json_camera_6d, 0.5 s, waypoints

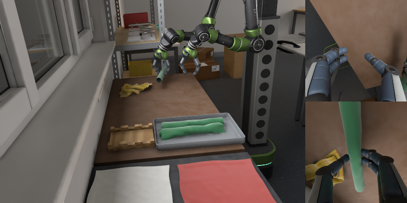R 61 -185 1699, 8 93 36, 98 0 -21, 25, tips 0 -24 146, 12 18 148, -12 19 148. L 220 -174 1569, 6 92 38, -90 -11 43, 40, tips 0 29 145, 12 -28 146, -12 -28 147. Base. Camera 1370, -7 -92 -39
{"right": {"position": [0.061, -0.185, 1.699], "rotation": [0.192, -0.366, 0.910, 0.978, -0.003, -0.208], "gripper": 0.025, "thumb": [0.000, -0.024, 0.146], "index": [0.012, 0.018, 0.148], "middle": [-0.012, 0.019, 0.148]}, "left": {"position": [0.220, -0.174, 1.569], "rotation": [-0.437, 0.370, -0.820, -0.897, -0.114, 0.427], "gripper": 0.040, "thumb": [0.000, 0.029, 0.145], "index": [0.012, -0.028, 0.146], "middle": [-0.012, -0.028, 0.147]}, "base": [0.000, 0.000, 0.000]}

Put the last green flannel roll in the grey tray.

{"right": {"position": [0.118, -0.195, 1.684], "rotation": [0.726, -0.235, 0.646, 0.683, 0.133, -0.718], "gripper": 0.011, "thumb": [0.000, -0.006, 0.140], "index": [0.012, 0.004, 0.143], "middle": [-0.012, 0.003, 0.143]}, "left": {"position": [0.220, -0.174, 1.569], "rotation": [-0.437, 0.370, -0.820, -0.897, -0.114, 0.427], "gripper": 0.040, "thumb": [0.000, 0.029, 0.145], "index": [0.012, -0.029, 0.146], "middle": [-0.012, -0.028, 0.147]}, "base": [0.000, 0.000, 0.000]}
